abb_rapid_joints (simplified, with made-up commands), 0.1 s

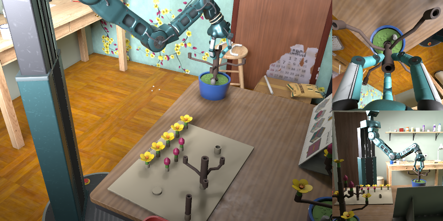R joints -28 41 80 -24 -89 -147, 586 214 201, 0 0 -100, -98 20 0, 20, tips 0 -17 151, 16 9 151, -17 10 151. Torso joints 685. Base. Camera 248 -1156 824, 7 83 -55, 100 -8 0
MoveAbsJ [-27.6,41.2,80.4,-24.1,-88.6,-147.5], v10, fine, tool0;
g_MoveTo 19.8;
Set_thumb [0.0,-17.2,150.6];
Set_index [15.9,9.2,151.4];
Set_middle [-16.5,9.5,151.0];
Set_torso [684.6];
Set_base [0.0,0.0,0.0];

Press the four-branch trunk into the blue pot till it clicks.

MoveAbsJ [-27.6,40.8,79.9,-24.1,-87.8,-147.2], v40, fine, tool0;
g_MoveTo 32.2;
Set_thumb [0.0,15.8,127.5];
Set_index [-25.1,-14.8,110.5];
Set_middle [24.7,-14.3,110.9];
